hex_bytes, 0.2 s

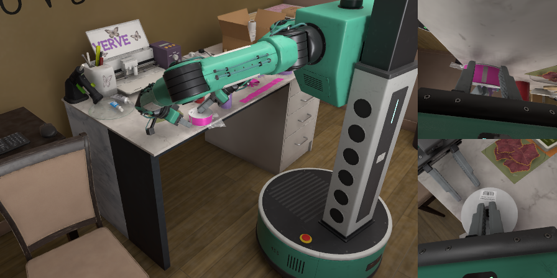R -42 662 1272, -74 67 -7, -9 0 100, 7. L -106 696 1222, 58 67 47, -63 0 78, 40. Camera 1385, -1 54 84, 100 1 0

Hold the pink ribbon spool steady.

7F67F980E800800800EC7800800800800800800A34
